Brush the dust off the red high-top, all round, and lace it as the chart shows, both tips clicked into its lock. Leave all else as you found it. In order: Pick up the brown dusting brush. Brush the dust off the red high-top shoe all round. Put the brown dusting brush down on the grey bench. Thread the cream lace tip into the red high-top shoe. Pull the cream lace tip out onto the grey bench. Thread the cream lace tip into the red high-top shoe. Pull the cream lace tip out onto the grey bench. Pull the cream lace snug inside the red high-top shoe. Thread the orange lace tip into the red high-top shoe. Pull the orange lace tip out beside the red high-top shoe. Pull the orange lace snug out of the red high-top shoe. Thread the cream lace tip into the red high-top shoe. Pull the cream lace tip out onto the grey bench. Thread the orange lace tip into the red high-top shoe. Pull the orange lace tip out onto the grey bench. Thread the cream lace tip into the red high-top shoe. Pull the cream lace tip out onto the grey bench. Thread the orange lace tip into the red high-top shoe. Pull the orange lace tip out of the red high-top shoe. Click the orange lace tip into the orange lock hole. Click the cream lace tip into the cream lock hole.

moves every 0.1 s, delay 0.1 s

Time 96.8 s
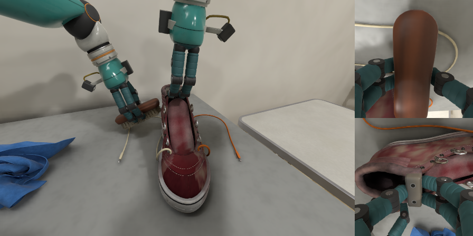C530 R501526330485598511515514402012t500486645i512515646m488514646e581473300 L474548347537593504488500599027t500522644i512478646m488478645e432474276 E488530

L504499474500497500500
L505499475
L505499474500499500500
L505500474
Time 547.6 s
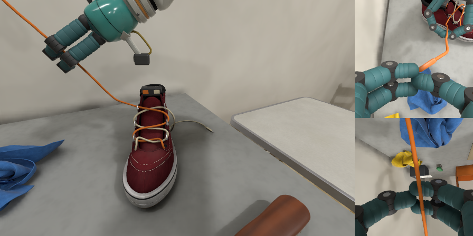C530 R453510320416553493509501400000t500494629i512503630m488503630e573471302 L424477319537585537544520412000t500506629i512497631m488498630e380431228 E488530

R509493501t500503498i500496498m500496498 L487548498506513495500
R508497501t500505496i500495497m500495497 L493552499506513496500
R506496501 L498550500507513496500
Rt500505497i500496498m500496498 L505550500507513496500e496524506
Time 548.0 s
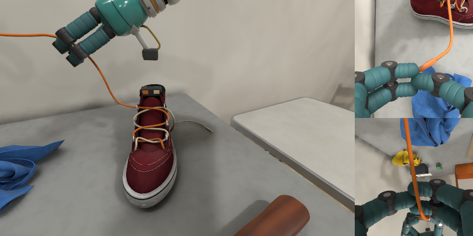C530 R456508321415552492509500400000t500495628i512502630m488502630e576471301 L420498319549579536528525407000t500506629i512497631m488498630e375442225 E488530

L513549501508513496500
L520545502509513497500
Ri500496498m500496498 L525543502510514498500
L530538502510514498500
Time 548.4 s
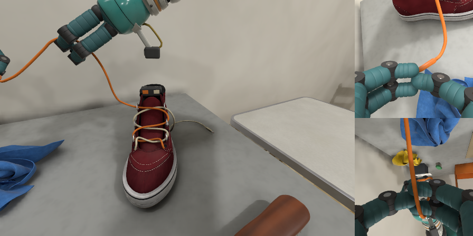C530 R457508321415552492509500400000t500495628i512502630m488502630e577470301 L426518319560573534511535407000t500506629i512497631m488498630e373453229 E488530

L536535503511513498500e506528517
L533527503510511498500e507523515
L525520502507508499500
L515511501504505500500
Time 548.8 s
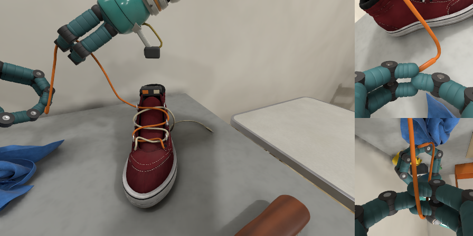C530 R457508321415553492509500400000t500495628i512501630m488501630e577470301 L439530320567567533496547412000t500506629i512497631m488498630e376465236 E488530

L506505500502502500500
hold
L500500500
hold
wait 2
